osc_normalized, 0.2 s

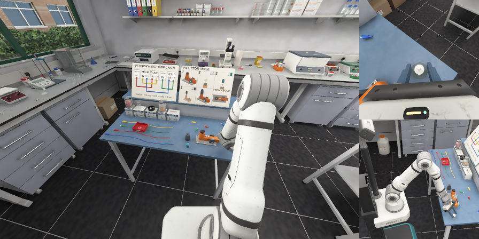R 521 -215 885, 37 -53 -76, -82 -58 0, 42. Base. Head 0 40. Camera 9 150 1546, 77 0 -64, 0 -100 0

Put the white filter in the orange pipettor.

[0.000, 0.000, 0.000, 0.000, 0.000, 0.000, 0.97, 0.000, 0.000, 0.000, 0.000, 0.000]
